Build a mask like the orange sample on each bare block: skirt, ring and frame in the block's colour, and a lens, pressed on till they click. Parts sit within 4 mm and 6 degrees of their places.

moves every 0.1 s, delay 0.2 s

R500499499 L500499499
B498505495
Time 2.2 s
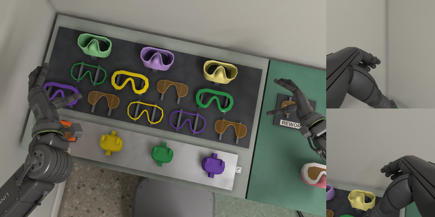C582 R586721288430567525526491596081t513490603i518589604m503590605r489590602l476588586e647719193 L444673288529567568572532438081t513510603i518411604m503411605r489410602l476412586e400669187

B493517484
L498500498 B488532470
B484543460
B483546457
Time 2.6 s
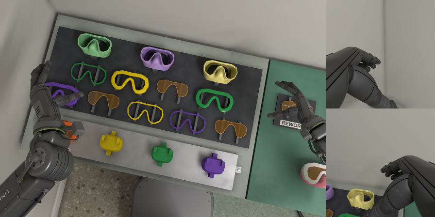C582 R587722286430567526528492596081t513490603i518589604m503590605r489590602l476588586e645719189 L445673289530567567570532437081t513510603i518411604m503411605r489410602l476412586e398669188

B485540463
B490527475
hold
hold
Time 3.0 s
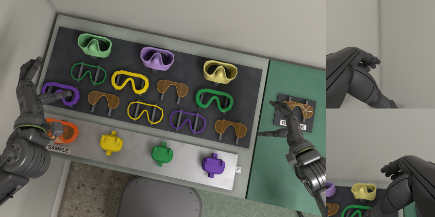C582 R579720272434567534539491592081t513490603i518589604m503590605r489590602l476588586e629719170 L438673291539567564563531429081t513510603i518411604m503411605r489410602l476412586e384669197

hold
hold
hold
R496498498
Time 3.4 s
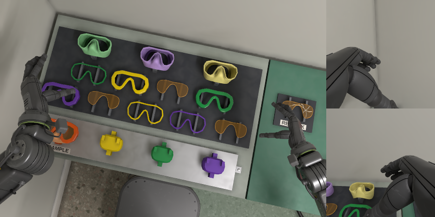C582 R581722271434567535540491591081t513490603i518589604m503590605r489590602l476588586e626719167 L441673292539567563561532428081t513510603i518411604m503411605r489410602l476412586e382668198

hold
hold
hold
hold
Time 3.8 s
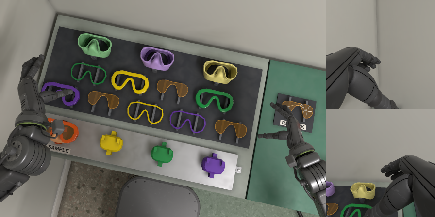C582 R580721271435567535540491591081t513490603i518589604m503590605r489590602l476588586e626719167 L439673292539567563562532428081t513510603i518411604m503411605r489410602l476412586e382669198

hold
hold
L499499499
L497499501501501502500
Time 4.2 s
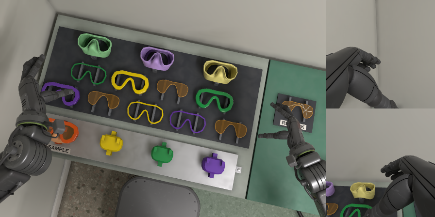C582 R580721271435567535540491591081t513490603i518589604m503590605r489590602l476588586e626719167 L440673292539567563562532428081t513510603i518411604m503411605r489410602l476412586e382669198

L492498504502502505500
L486498507504504508500
L479497510506505512500e493514498
L474497514508506516500e491517498
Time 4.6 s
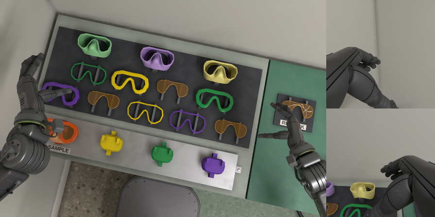C582 R580721271435567535540491591081t513490603i518589604m503590605r489590602l476588586e626719167 L438673293538568563559535427081t513510603i518411604m503411605r489410602l476412586e381670198

L469500517509507520500e491521499
L465502520510507525500e489526501
L462506522511508530500e489531502
L460510525513508536500e490534505
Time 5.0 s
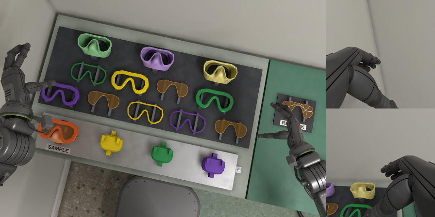C582 R580721271435567535540491591081t513490603i518589604m503590605r489590602l476588586e626719167 L429672299529568567545552427081t513510603i518411604m503411605r489410602l476412586e378676198

L460517527513508541500e491538507
L464523530514507547500e493541511
L470528532514507552500e496544517
L479533535515507558500e499544521
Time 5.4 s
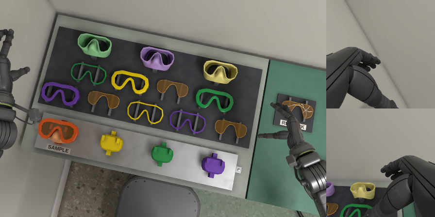C582 R580721271435567535540491591081t513490603i518589604m503590605r489590602l476588586e626719167 L414676308507566575509575434081t513510603i518411604m503410605r489410602l476412586e375687199

L491536537516508563500e504545526
L506539538517509567500e508544531
L522539538520510571500e513541534
L538536538523510576500e518535538
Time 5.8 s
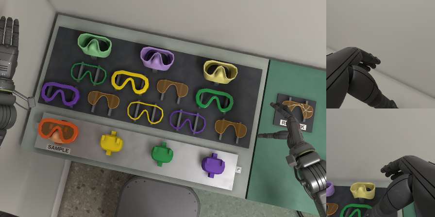C582 R580721271435567535540491591081t513490603i518589604m503590605r489590602l476588586e626718167 L407687322475543587449570450081t513510603i518411604m503410605r489410602l476412586e374702205

L551532537527509580500
L562528534531509583500
L572524528535509585500
L583522521539511585500
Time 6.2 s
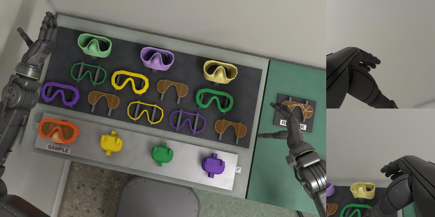C582 R580721271435567535540491591081t513490603i518589604m503590605r489590602l476588586e626719167 L417697334468496595407520470081t513510603i518411604m503410605r489410602l476412586e380715218

L592523514543514585500e534503541
L596525506546517584500e536498540
L596527498549520581500e537491538
L590531492551522578500e537486535
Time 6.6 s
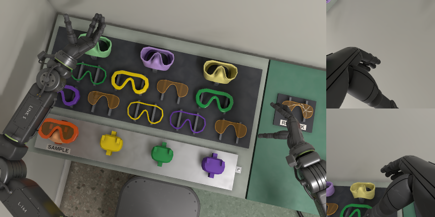C582 R580721271435567535540491591081t513490603i518589604m503590605r489590602l476588586e626718167 L451705343526439575434432468081t513510603i518411604m503410605r489410602l476412586e391719233

L581535488551525574500e537482532
L568537487550526570500e535479527
L553538487547527565500e533478523
L539536489543527560500e531478519
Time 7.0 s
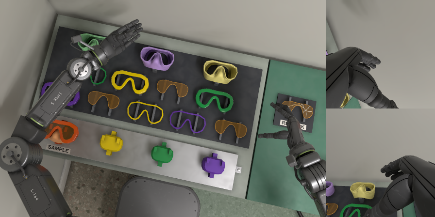C582 R580721271435567535540491591081t513490603i518589604m503590605r489590602l476588586e626718167 L481715340586459530487425435081t513510603i518411604m503410605r489410602l476412586e403715245

L526533492539526555500e529478517
L515528495534525549500e527479513
L507523498529522543500e523480510
L501517500524519537500
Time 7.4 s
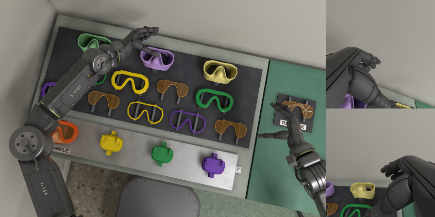C582 R580721271435567535540491591081t513490603i518589604m503590605r489590602l476588586e626718167 L498731335596526493502468405081t513510603i518411604m503410605r489410602l476412586e414708252

L498512501519515529500
L497508501514511522500
L497504501509507514500
hold
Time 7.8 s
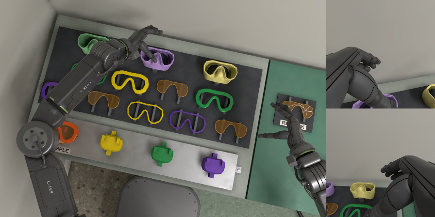C582 R580721271435567535540491591081t513490603i518589604m503590605r489590602l476588586e626718167 L498740334571570488486497401081t513510603i518411604m503410605r489410602l476412586e421702255

L498500500
L499500499
hold
hold
hold
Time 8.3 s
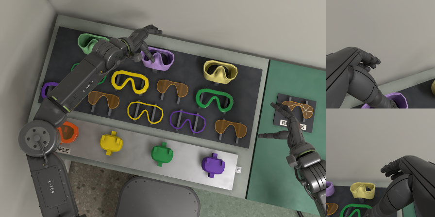C582 R580721271435567535540491591081t513490603i518589604m503590605r489590602l476588586e626718167 L497741335561579489479503402081t513510603i518411604m503410605r489410602l476412586e422700256

hold
L499498498
hold
hold
L499499498
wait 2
L499506499
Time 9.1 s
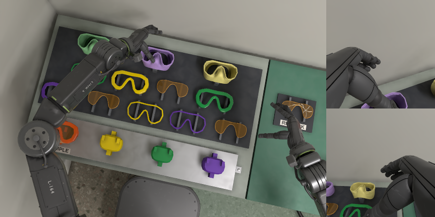C582 R580721271435567535540491591081t513490603i518589604m503590605r489590602l476588586e626718167 L497741335561579489479503402081t513510603i518411604m503410605r489410602l476412586e422700256

L499515499500501500500
L499528499
L499536499
L499538498e506519503
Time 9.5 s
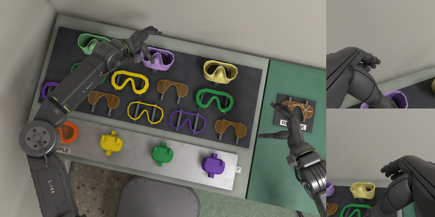C582 R580721271435567535540491591081t513490603i518589604m503590605r489590602l476588586e626718167 L497743335561579489479503402081t513510603i518411604m503410605r489410602l476412586e422701256

L499533498
L499521498
hold
hold
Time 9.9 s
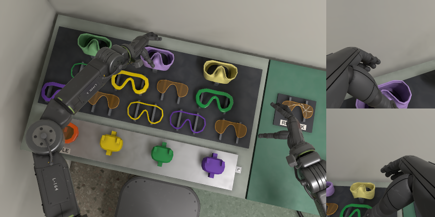C582 R580721271435567535540491591081t513490603i518589604m503590605r489590602l476588586e626719167 L497756335561579489479502402081t513510603i518411604m503410605r489410602l476412586e423708256

L500499499
hold
L500501499
L501509500
L502518500500501501500
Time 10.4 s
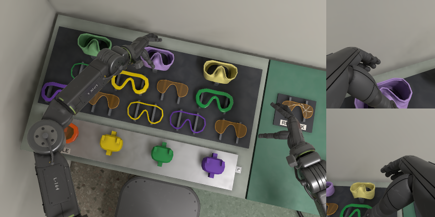C582 R580721271435567535540491591081t513490603i518589604m503590605r489590602l476588586e626719167 L497758335561579489479503402081t513510603i518411604m503410605r489410602l476412586e424709256

L502524500
L501524500
L500521499
L499517499
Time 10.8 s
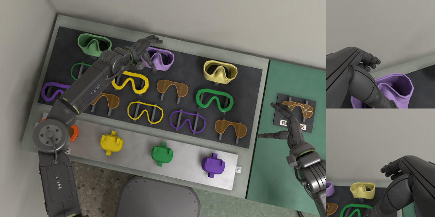C582 R580721271435567535540491591081t513490603i518589604m503590605r489590602l476588586e626719167 L498764335560579488478502403081t513510603i518411604m503410605r489410602l476412586e426713257

L499512499
L499508499
L500504499
hold
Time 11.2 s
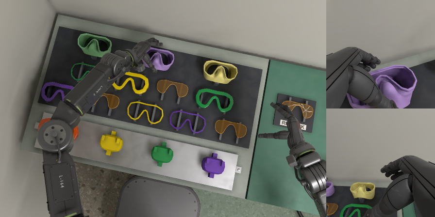C582 R580721271435567535540491591081t513490603i518589604m503590605r489590602l476588586e626719167 L498770335560579488478502403081t513510603i518411604m503410605r489410602l476412586e427717257

hold
L499499498
hold
hold
Lt500498501i500502501m500503500r500503500l500502501
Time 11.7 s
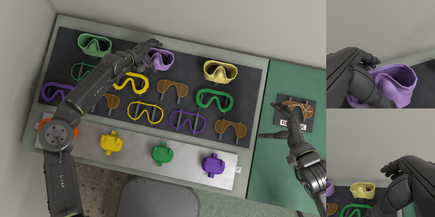C582 R580721271435567535540491591081t513490603i518589604m503590605r489590602l476588586e626719167 L498771335560579488478502403081t513510603i518411604m503410605r489410602l476412586e428718257

Lt500492501i500508501m500508500r500508500l500506503
Lt500489501i500512501m500512500r500512500l500508504
Lt500488500i500512500m500512500r500512500
Lt500489500i500510500m500512500r500511500l500506503
Lt500495500i500501500m500501500r500506500l501506502
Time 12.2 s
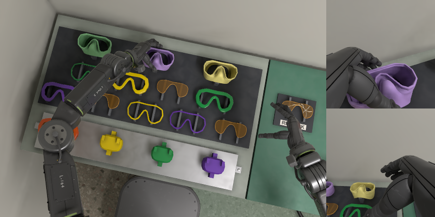C582 R580721271435567535540491591081t513490603i518589604m503590605r489590602l476588586e626719167 L498771335560579488478502403073t513503605i518419606m503418605r490417602l476417588e427718256

Lt500488501i500503501m500499500r500501500
Lt500480500i500506501m500501500r500502500l500502501
Lt499480500i500508501m500503500
L500496499t498480499i500510500m500505500l500502501
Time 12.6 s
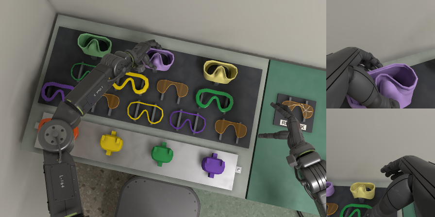C582 R580721271435567535540491591081t513490603i518589604m503590605r489590602l476588586e626719167 L498771335560579488478502403063t514500604i518425605m503424605r489424602l477424591e427718256

L500492499
L500484499l501501500
L500476497i500508500
L506468486t497480499
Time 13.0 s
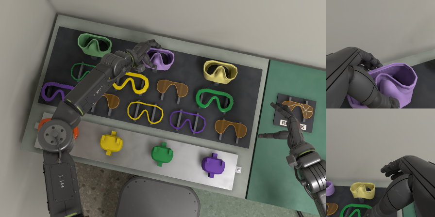C582 R580721271435567535540491591081t513490603i518589604m503590605r489590602l476588586e626719167 L498770335560579488478502403060t514497605i517425606m503425605r489423602l476423591e427717257

L513466473m500503500
L521471459e490449497
L525478449e497442496
L527485442e498453495
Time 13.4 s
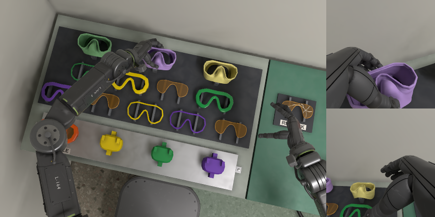C582 R580721271435567535540491591081t513490603i518589604m503590605r489590602l476588586e626719167 L499763333560579488478502403060t515498605i517425606m503425605r489424602l476423591e424709256

L528488439t495480499r501503500e491480494
L529489439
L529490440500500499500
L530490442
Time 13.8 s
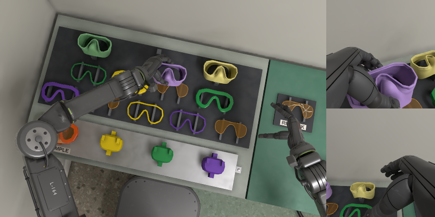C582 R581721270435567535540491591081t513490603i518589604m503590605r489590602l476588586e626718167 L509755314559580488478502402060t514498605i517426606m503425605r489424602l476423591e421693254

L530491442500500499500
L530493442500500499500
L530495441e516508507
L529496441e520507508
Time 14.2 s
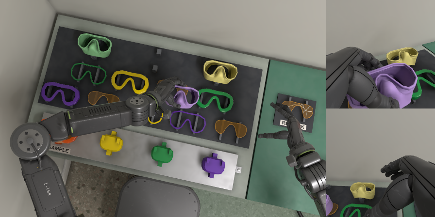C582 R580721271435567535540491591081t513490603i518589604m503590605r489590602l476588586e626719167 L518752296560579489478503402060t513498605i517426606m503425605r490424602l476423591e418698254

L529498441e528506509
Re500503501 L529499442
L529500442
L529500442
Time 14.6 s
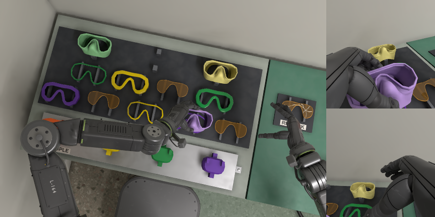C582 R580721271435567535540491591081t513490603i518589604m503590605r489590602l476588586e626719167 L530750273560579489479503402060t513498605i517426606m503425605r490424602l476423591e425701256

L528502442500500499500e550506507
L527502445e552498505
L524502450e553490501
L519504460e546491498
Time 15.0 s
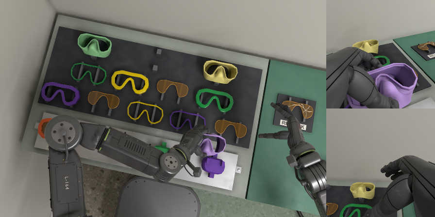C582 R580721271435567535540491591081t513490603i518589604m503590605r489590602l476588586e626719167 L540751253561579489479503402060t513498605i517426606m503425605r490424602l476423591e439703260

L513505470e537491496
L507504482e522495497
Le511495498
hold
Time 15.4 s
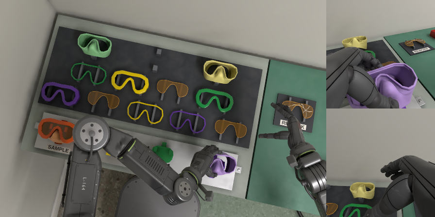C582 R581721271435567535540491591081t513490603i518589604m503590605r489590602l476588586e626719167 L548752239561578490479503402060t513498605i517426606m503425605r490424602l476423591e456700260

hold
hold
hold
hold
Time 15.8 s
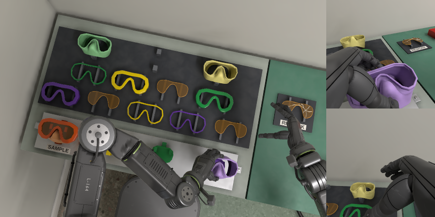C582 R580721271435567535540491591081t513490603i518589604m503590605r489590602l476588586e626718167 L549753236561578489479503402060t513498605i517426606m503425605r490424602l476423591e459699259

hold
L498500500
hold
L499500500
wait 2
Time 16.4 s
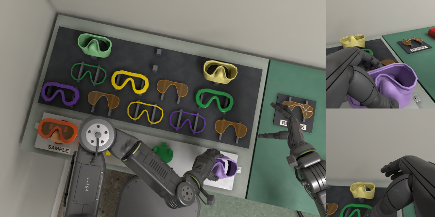C582 R580721271435567535540491591081t513490603i518589604m503590605r489590602l476588586e626718167 L549753236561578489479503402060t513498605i517426606m503425605r490424602l476423591e459699259

hold
L499507500498502502500
L499516501496504504500
L499526501
L499530501
L499528500
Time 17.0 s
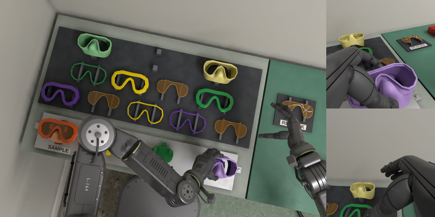C582 R581721271435567535540491591081t513490603i518589604m503590605r489590602l476588586e626718167 L549755236559580486477501403060t513498605i517426606m503425605r490424602l476423591e458700259

L499523499
L499517499
L499513499t502484497i500508499m500508499r499503500l500501500
L499512500t501485498i500505499m500508499r499503500
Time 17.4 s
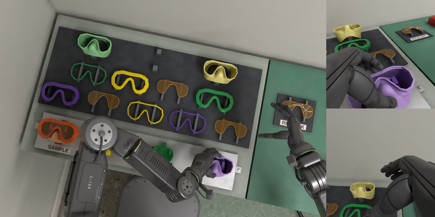C582 R580721271435567535540491591081t513490603i518589604m503590605r489590602l476588586e626718167 L549765236558580484475499403049t511490605i517431606m503426606r490425602l477424591e459706259

L499509501t501482497i500504499m500510499
L499505501t497484498i500499500m500506499
Lt495487499i500497500m500504500
Lt494489499i500495500r501500500
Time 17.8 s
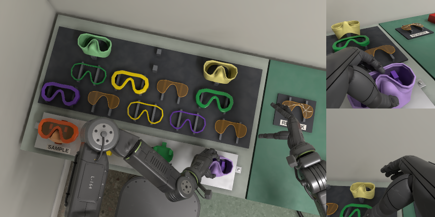C582 R580721271435567535540491591081t513490603i518589604m503590605r489590602l476588586e626719167 L549768236558580484475499403050t516494605i517438605m504426605r490425602l477424591e459709259

Lt494491499i500494500m500504500l501500500
Lt496491500
L499500500500500500500
Lt499490500l501500500
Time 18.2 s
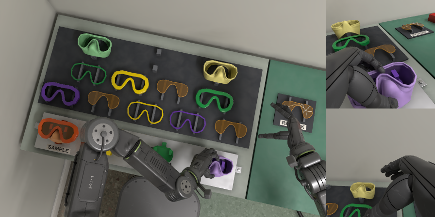C582 R580721270435567535540491591081t513490603i518589604m503590605r489590602l476588586e626718167 L549769236558580484475499403052t512496604i518437605m504425605r490424602l477424592e459709259

Lr499500500
Lt500490500i500496501
Lt500492500m500504500l500499500
Lt500497500i500499500m500502500r501500500l499500500
L500501501t500501500m500499500l499500500
Lt500501500r501499500l500499500
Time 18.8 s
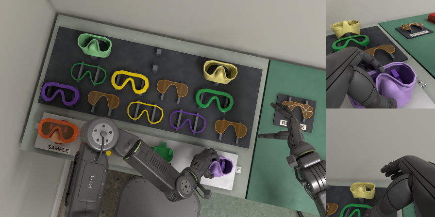C582 R580721270435567535540491591081t513490603i518589604m503590605r489590602l476588586e626719167 L549769236558580484474499403053t511496604i518436605m504424605r490423602l477423591e459709259

Lt500501500i500497500m500498500r500498500l501498499
Lt500502500i500495500m500497500r500497500l500497499
Lt500504500i500492500m500495500r500495500l500495498
Lt500510500i499477500m500490500r499492500l499492496
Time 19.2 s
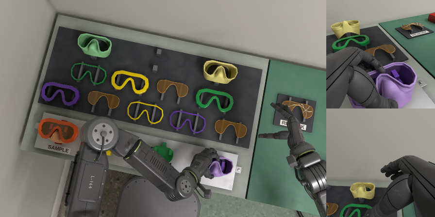C582 R580721271435567535540491591081t513490603i518589604m503590605r489590602l476588586e626718167 L549769236558580484475499403055t512498604i518438604m504424605r491422602l477423591e459709259

Lt501511499i499469498m500489500r499490500l500492496
Lt501506500i498467496m500492500l499494497
Li498469494m500498500r500497500l499497498
Li498470491r500501500
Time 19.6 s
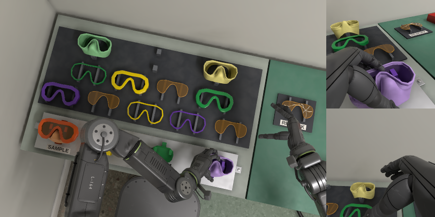C582 R580721270435567535540491591081t513490603i518589604m503590605r489590602l476588586e626718167 L549769235558580484474499403072t512507604i518433606m504414606r490414602l477417588e459709259

Li498470490
L501501507i497469489
L500500507500498501500i497467488
L500497507i497466486
